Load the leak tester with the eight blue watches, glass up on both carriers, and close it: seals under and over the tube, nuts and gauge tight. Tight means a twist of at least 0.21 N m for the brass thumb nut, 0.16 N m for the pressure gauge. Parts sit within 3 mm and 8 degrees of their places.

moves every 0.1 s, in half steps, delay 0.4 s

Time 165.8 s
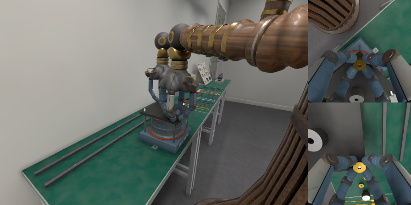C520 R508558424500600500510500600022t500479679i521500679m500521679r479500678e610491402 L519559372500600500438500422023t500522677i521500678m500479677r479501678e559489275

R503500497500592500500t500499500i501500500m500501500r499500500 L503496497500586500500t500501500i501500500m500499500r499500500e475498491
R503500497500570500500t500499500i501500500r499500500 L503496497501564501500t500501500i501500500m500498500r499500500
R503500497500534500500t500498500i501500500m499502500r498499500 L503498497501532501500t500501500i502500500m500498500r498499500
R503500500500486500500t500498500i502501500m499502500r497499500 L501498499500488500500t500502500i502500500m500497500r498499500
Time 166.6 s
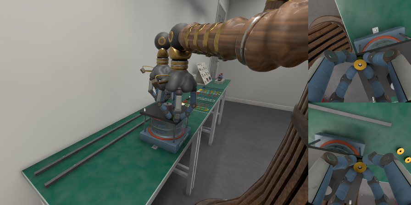C520 R508558424500600500588500547028t500476679i523500680m500524679r476500679e610491402 L519558371500600501400500502029t500525678i524500678m500477677r476501678e553488272

R501498499499410501500 L500500500499416499500
R500498500500410500500r499500500 L501500499500416500500t500501501i502500501m500498501r498500501
R500500500500410500500 L503498497500414500500t500502501m500497501r497500501
R501500499500410500500 L501498499500414500500t500502501i503500501r497500501
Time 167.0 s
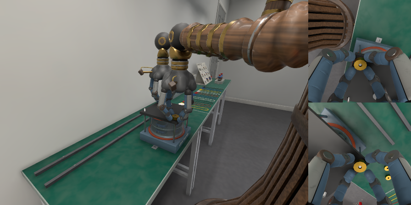C520 R508559424500600500539500592040t500470679i531500678m500530678r471500679e610491402 L519558371500600501419501441034t500527677i527500678m500474677r474500677e558489274

R503498500500410500500 L503500500500416500500t500502501i502500500m500498501
R503498500500410500500 L503500500499416499500
R501498499500410500500 L501498499499414499500t500501500
R501498499500410500500 L501498499500414500500e510502507
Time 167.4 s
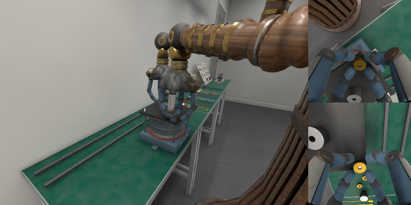C520 R508559424500600500470500595041t500470679i531500679m500531678r470500679e610491403 L519558371500600501473501404038t500529678i529500679m500471678r471500678e562489276

R503498500500412500500 L503500500500416500500r499500500
R503498500500412500500 L503500500500416500500
R501500499500410500500 L501498499500414500500
R501500499500410500500 L501498499500414500500
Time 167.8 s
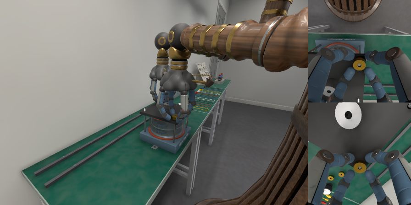C520 R508559424500600500415501553041t500470679i531500679m500531678r470500679e610491403 L519558371500600500539500408040t500530679i530500679m500470679r471500678e566489278

R501498501500410500500 L501500499500416500500
R501498501500410500500 L501500499500416500500
R501498499499412501500 L501498499500414500500
R501498499500412503500 L503498500500414500500
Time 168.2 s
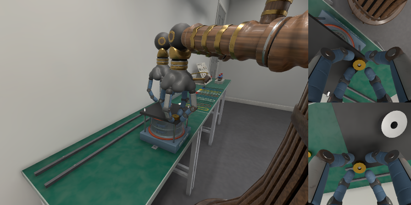C520 R508559424501600500401501486041t500470679i531500679m500531678r470500679e610491403 L519558371500600500588500452040t500530679i530500679m500470679r470500678e569489280

R501500499501410501500 L503500500500416500500
R501500499500410500500 L503500497500416500500
R501498499500410500500 L501498499500414500500
R501498499501410501500 L500498500500414500500e511498509
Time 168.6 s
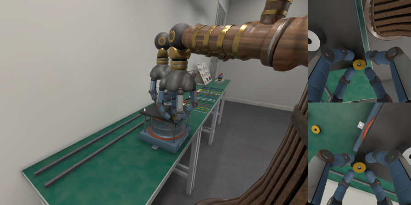C520 R508558424500600499434499425041t500470679i531500679m500531678r470500679e610492403 L519558371500600500598500517040t500530679i530500679m500470679r470500678e573489282

R501498499501410501500 L501498499500416500500
R501498499500410500500 L503500500500416500500
R504498499500420500500t500504500i497500500m500498500r503500500 L501500499500422500500t500497500i497500500m500503500r502500500
R503500500500450500500t500509500i492500500m500492500r508500500 L501498499500452500500t500491500i491500500m500509500r508500500
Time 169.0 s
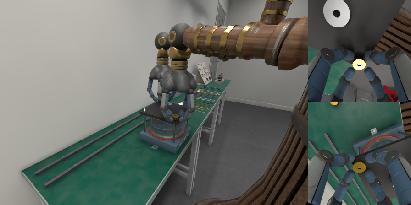C520 R508559424500600500498500400041t500470679i531500679m500531678r470500679e610491403 L519558371501600500566500575040t500530679i530500679m500470679r470500678e577489284

R501500499500480500500t500512500i488500500m500489500r512500500 L503498500501480501500t500488500i488500500m500512500r511500500
R501498499501494501500t500506500i489500500m500488500r511500500 Lt500493500i489500500m500506500r511500500
Rt500500499i495500500m500495500r505500500 Lt500501499i500500499m500501499r505500500
R503500497t500505498i497500498m500497498r504500498 Lt500496498i495500497m501507497r503500498
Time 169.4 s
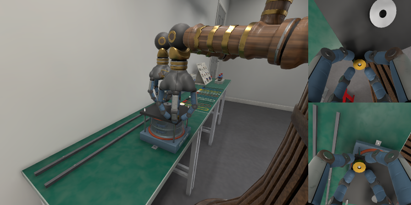C520 R508559424500600500552499415035t500474679i528500679m500529679r472500679e610491403 L519558371501600500519500598034t500527679i527500679m500473679r472500679e580488287

Rt500509496i491500495m500492495r510500494 Lt500491496i489500494m501512494r508500495
Rt500513494i486500491m500487492r515501491 Lt500488495i484500492m500516493r512499493
Rt500513493i484500491m500486492r516500491 Lt500490496i487500494m500512494r509499495
R503500497500524500500t500517490i477500486m500478487r523500486 L503500497500524500500t500487494i482500491m500518491r515500492
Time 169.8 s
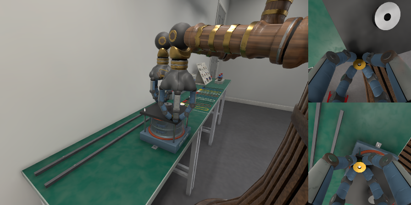C520 R508558424500600500555500416025t500477680i522500680m500522680r478500680e610491402 L519558371500600501516499599027t500523679i524500680m500477679r479501680e581488287

R503498497500562500500t500519489i475499485m500475485r526500484 L503500497499562501500t500486492i480500489m500520489r517500490
R503498497499586499500m499475485r526499484 L503500497499586501500t500485492i477500488m500522488r519500489
R503498497499592499500i475500485 L501500499500592500500t500483490i475500485m500525485r521500487
R503498497500592500500 L501498499500590500500t500481489i472500483m500528483r524501485
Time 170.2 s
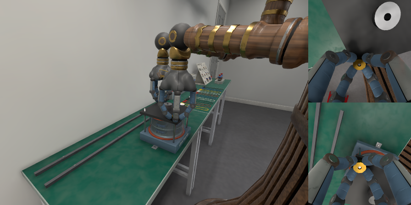C520 R508559424500600500548500412022t500480679i521500679m501521678r479500679e610491402 L519558371500600501523499597024t500521679i522500679m500478679r479500678e580488286

R503498497500592500500 L501498499500590500500
R503498497500592500500 L501498499500590500500
R503498497500592500500 L501498499500590500500i473500484
R503498497500590500500 L501498499500590500500
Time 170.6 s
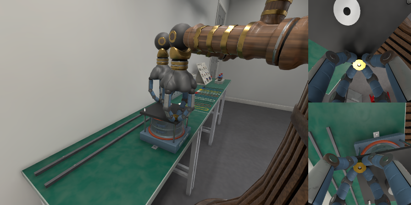C520 R508559424500600500482500402021t500480679i521500678m501521678r479501679e610491402 L519558371500600500580500560023t500520679i522500679m500479679r480500678e576489283

R501498499499590499500 L501498499500590500500
R501498499497592500500 L503498500500592500500
R503498497499592501500 L503498500500592500500e475502491
R503498497500590500500 L503498500500590500500
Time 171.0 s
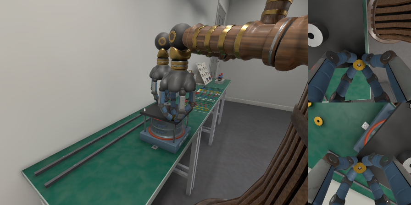C520 R508559424500600501422500437021t500480679i520500678m501521678r479501679e610491402 L519559371500600501600500494022t500520679i522500679m500479679r480500678e572489281

R501498499500590500500 L503498500500590500500
R501498499500590500500 L504498499500590500500
R501498499500590500500t500518490m498475485r526497484 L504498499500590500500
R501498499500592500500 L504498499500590500500
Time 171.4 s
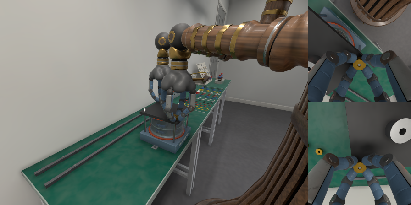C520 R508559424500600500400500495021t500480679i520500678m501521678r479501679e610491402 L519559371500600501577500437022t500520679i521500679m500479679r480500678e569489279

R501498499500592503500 L504498499499590501500
R501498499500590503500t500517491i476501486m497476486r524497485 L504498499499592501500
R501498499500586500500t500514493i481502489m496481489r520496489 L504498499500588500500i474502484m503528483r525499485
R501498499500578500500t500516492i478503487m495478487r522495487 L504498499500576500500
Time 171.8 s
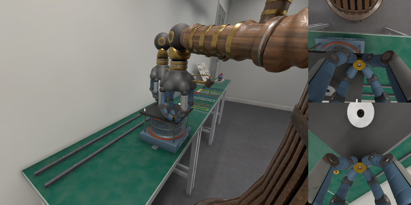C520 R508559424501600500426501568021t500480679i521500678m501521678r480501679e610491403 L519559371501600501509501400023t500520679i521499679m499479679r479501678e564489277

R501498499500570500500t500517490i475503485m495476485r524494485 L503498500500570500500i475504485m506528483r525497485
R501498499501568501500t500518490i474504484m494474484r525493484 L503498500500568500500
R501498499501568501500m493474484 L504498499500568500500i475507485m509528483r525494485e479500493
R500498500500568500500i474506484m492474484r525492485 L504498499500568500500
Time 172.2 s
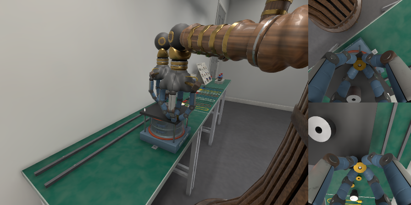C520 R508559424500600499483501598022t500480679i521498679m503521678r480503678e610491403 L519559371500600500447500415023t500521679i521497679m496479679r479503678e560489275

R501498501500570500500m490474484r524490485 L504498499500568500500i475509485m512528483r525491485
R501498501501570499500i474508484m488474484r524488485 L504498499500568500500
R501498501501570499500 L504498499500568500500i474512484m514527483r525487485
R501498501503570500500t501518490i473511483m486474484r524485485 L504498499500568500500m516527483r524485485
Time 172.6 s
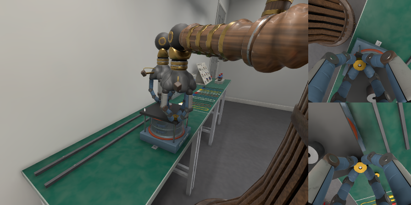C520 R508559424500600499533501594021t500480679i521497679m506521678r481505678e610491402 L519559371500600500412500453023t500521679i521496679m494479679r479505678e556489274

R504498501501570499500t501518490i475514484m484474484r525481484 L504498499501568501500
R504498499500570500500t501517490i477518485m482475484r526478483 L504498499501570501500t499481489i475514484m515527483r523485485
R504498499500558500500t501517490i478522485m478476484 L506498500500558500500t499481489i476517485m518527483r523483486
R508498500501532499500t501516491i479522486m475475484r526483483 L504498496500530500500t499481489i475521485m519526484r521482487
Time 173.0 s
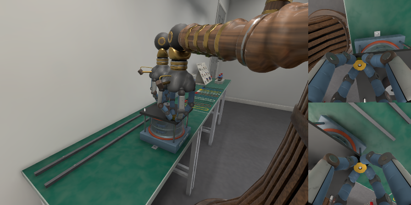C520 R508559424500600500576500565020t500481679i519493678m509520678r480509678e610491403 L519559371500600500400500503021t500520679i520495678m494480679r480506678e553489273

R508498500t502516491 Lt499481489i475522484m520524484r520480487
R507498499t502517491r527484483
Rt502517490 Lt499481489i474522483m521524484r519479488
Rt501510495i486508493m489485492r516492492 Lt499489495i483508492m507515492r512494494
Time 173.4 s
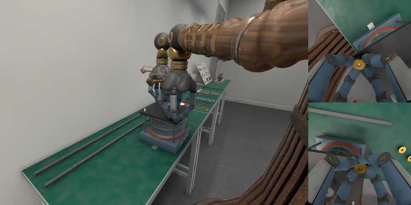C520 R507559424500600499594500533019t500481678i519497678m513519677r479503679e610491403 L519559372500600501408500540019t500520679i520491678m492482678r482508676e551488272

R507496499t500501499i499501499m499499499r502499499 L503496494t500499500i498501500m501501500r501499500
Rt500499500i501500500m500501500r499500500 Lt500501500i501500500m500499500r499500500
Rt500499500m499502500r498500500 Lt500501499i502501500m502498500r499498499
Rt500499499i501502499m499502500r498500500 Lt500501499i503501500m502498500r499498499
R504496501t500499499i501502499m500502500r497500500 L503496497t500501499i503501500m502497500r498498499
R504488501500500500500t500493499i506503499m496507501r493499500 L501490499t500506499i507504500m504491500r492495500
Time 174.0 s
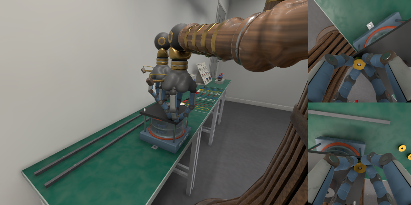C520 R508559424500600499595500532020t500480679i521496679m513520677r479503679e610491403 L519559372500600501408500540021t500521679i520490678m491481678r482509677e551488272

R503474500t500492499i507504500m492506501r494498500 L500478497t500506499i506506500m506492500r491495501
R507462507500488500500i506503500m491505501r496497500 L496462493500490500500i505507501r492493502
R514452523500470500500t500498500i502501501m493502501 L485450484500472500500t500501501m504498501r497495502
R524458541500452500500t500501501m496501501 L470454470499454499500i501503500
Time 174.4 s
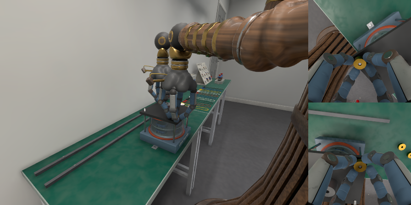C520 R508558424500600500595500531027t500476679i524497678m512523677r476503679e610491402 L520558371500600501409500541028t500525679i524491678m492478678r478509677e551488271

R532480555500438500500m497501500 L458472460499440499500t500499500
R538498564500430500500t500501500i499500500 L449488454500432500500i500501500m501500500r501499500
R536504562501426499500 L451496453499430501500
R532506558501424499500 L454500456497430500500
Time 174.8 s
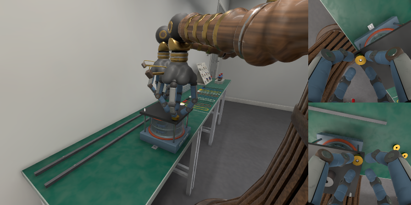C520 R510549427500600500589500546040t500469678i530500679m502529679r471500679e611492403 L517549369500600501404500527040t500530679i529498679m499471679r470501679e552488270

R531510554500426500500 L456502459499428499500
R529518550500426500500 L458504460500428500500
R529524547501422499500 L459504459499428501500e514500503
R528528545503422500500 L459502459499426501500
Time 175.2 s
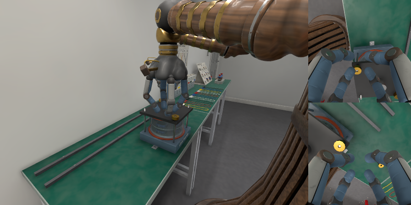C520 R518548441500600500551500586039t500471679i529500679m500529679r471500679e614492403 L506546359500600501403500475039t500529679i529499679m500471679r470500679e558488268

R525538540501422501500 L456502459499426501500
R522546537500420500500 L455502457500424500500
R520556531500418500500 L452504454500422500500
R515568524501416501500 L447504452499420501500
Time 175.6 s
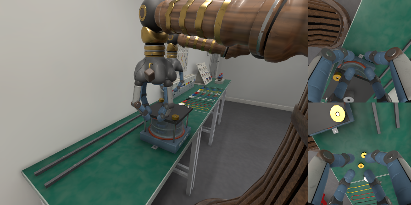C520 R524553453500600500494500600039t500471679i529500679m500529679r471500679e615492404 L496547349501600501432501427039t500529679i529499679m500471679r471500679e562488269

R513576518501416501500 L442504447499424501500
R508580511501424501500 L442504444500432500500
R506574506501440501500 L451504450500446500500
R503552503503464500500 L466502466499468501500
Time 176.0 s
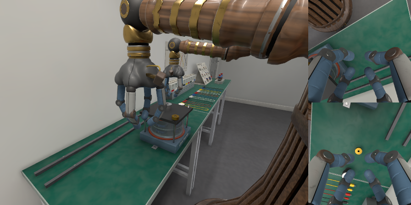C520 R528565460500600499436501577039t500471679i529500679m500529679r471500679e615492404 L485548340501600501486501401039t500529679i529499679m500471679r471500679e565489274

R503528500501484501500 L480500480499486501500
R503510497501494501500 L494498491499496501500
hold
L503498500
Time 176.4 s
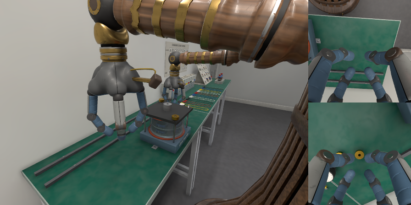C520 R529582463501600499406501535039t500471679i529500679m500529679r471500679e613492406 L473550329501600501534501406039t500529679i529499679m500471679r471500679e564490280

hold
hold
hold
R499500501 L501500501
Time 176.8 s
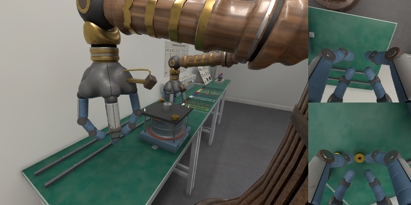C520 R530585463500600500405500530039t500471679i529500679m500529679r471500679e613492405 L471550327500600501537500407039t500529679i529499679m500471679r471500679e564490280

L501500501
hold
R503498500
hold
hold
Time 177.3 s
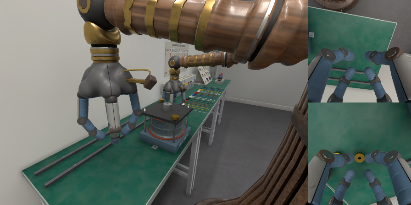C520 R529585463500600500405500530039t500471679i529500679m500529679r471500679e613492406 L471550327500600500537500407039t500529679i529499679m500471679r471500679e564490281

R504510499
R504524499
R503536500
R503542500501502501500
R501534499
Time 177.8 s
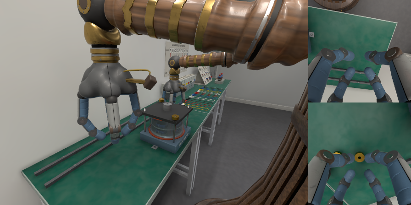C520 R529586463500600500405500530039t500471679i529500679m500529679r471500679e613492406 L471550327500600500537500407039t500529679i529499679m500471679r471500679e564490281

R501520499t500501500i498500500m500499500r502500500
R501508499t500507500i493500500m500493500r507500500
R503504500t500512500i488500500m500489500r512500500
Rt500506500i494500500m500494500r505500500
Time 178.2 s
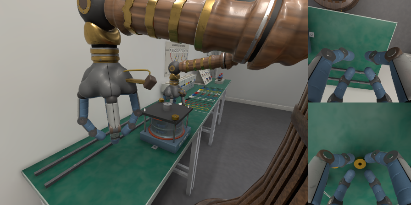C520 R530594463500600500405500531039t500471679i529500679m500529679r471500679e611491407 L471550327500600500537500407039t500529679i529499679m500471679r471500679e564490281

Rt500503498i494500497m500494497r506500497
Rt500506495i488500493m500489493r511500493
Rt500509494i485500491m500486491r515500491
Rm501487493
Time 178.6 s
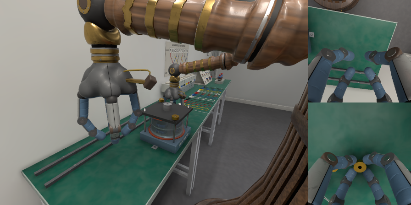C520 R530596463500600500405500531026t500478679i523500680m500523680r478500680e611491407 L471550327500600500537500407039t500529679i529499679m500471679r471500679e564490281

R501496499t500508496m501488494r513501493
R501484499
R501468499i487499493
R501438499499504501500
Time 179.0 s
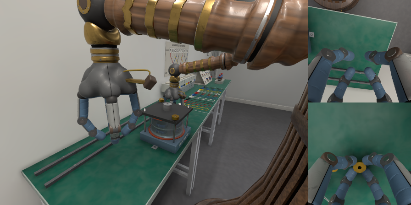C520 R530596463500600500405500531024t500478678i521500678m499522677r479499678e611491407 L471550327500600500537500407039t500529679i529499679m500471679r471500679e564490281

R500408494497510500500
R493390482499514499500
R480386466501518499500
R468396445499522499500
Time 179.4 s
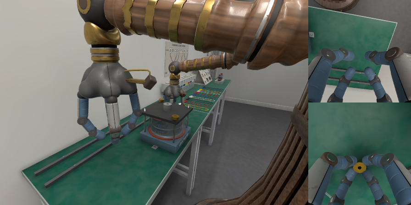C520 R529588463499600500405499532024t500478678i522500678m499522678r479499678e613492405 L471550327500600500537500407039t500529679i529499679m500471679r471500679e564490281

R455410423499524499500
R447426409499526499500
R441442401499526499500
R438458395499526499500i487498493m502488494r514502493
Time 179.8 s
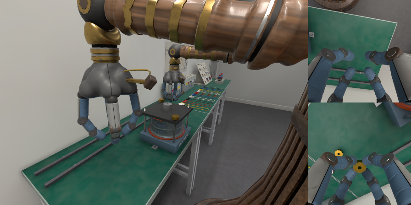C520 R526566458499600501410499543024t500478678i522500678m499522678r479499678e616492403 L471550327500600500537500407039t500529679i529499679m500471679r471500679e564490281

R437468391497528500500
R437474391497528500500
R437476391497524500500
R437478391499522501500
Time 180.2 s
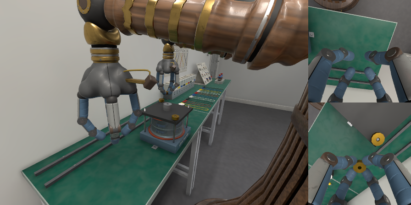C520 R512551434500600501422499562024t500478678i522500678m499522678r479499678e612492403 L471550327500600500537500407039t500529679i529499679m500471679r471500679e564490281

R438478392499520501500
R447490406499516501500e444488488
R458504426499510501500
R476516453499506501500
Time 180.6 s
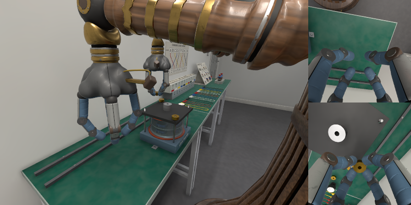C520 R499546413500600500434500575024t500478678i522499678m500522678r479500678e604491403 L471550327500600500537500407039t500529679i529499679m500471679r471500679e564490281

R490522482
R499516496
R503504500499500501500
hold
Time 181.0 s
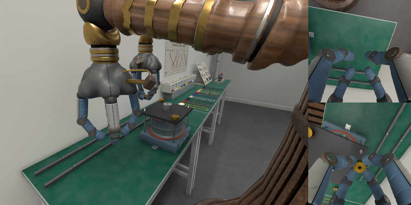C520 R488545393500600501443500582024t500478678i522499678m500522678r479500678e592488401 L470550327500600500537500407039t500529679i529499679m500471679r471500679e564490281

hold
hold
hold
R504498501
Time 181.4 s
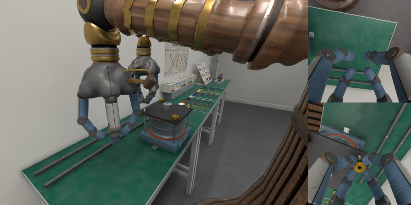C520 R487548392500600500444500583024t500478678i522499678m500522678r479500678e591488401 L471550327500600500537500407039t500529679i529499679m500471679r471500679e564490281

hold
R504498501
hold
hold
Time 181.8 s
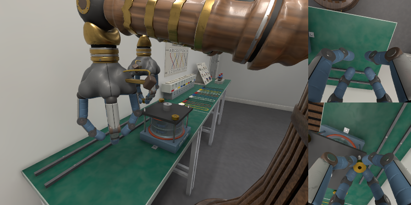C520 R487548392500600500443500582024t500478678i522499678m500522678r479500678e591488401 L470550327500600500537500407039t500529679i529499679m500471679r471500679e564490281

R503506500m502489495r513501493
R503516500
R504526501
R504530501
R501528501
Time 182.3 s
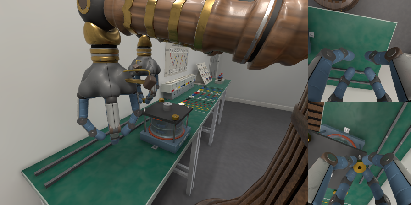C520 R487549392500600500443500583024t500478678i522499678m500522678r479500678e591488401 L471550327500600500537500407039t500529679i529499679m500471679r471500679e564490281

R503522500
R503514500
R504506501499502501500
R504502501499516501500
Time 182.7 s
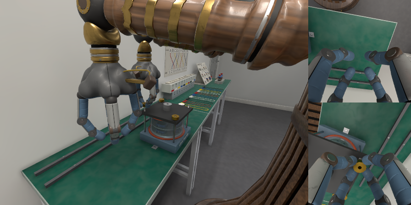C520 R488554392500600500444500583024t500478678i522499678m500522678r479500678e592488401 L471550327500600500537500407039t500529679i529499679m500471679r471500679e564490281

R503502500500534500500
R503502500500560500500
R503502500500584500500
R503502500500594500500
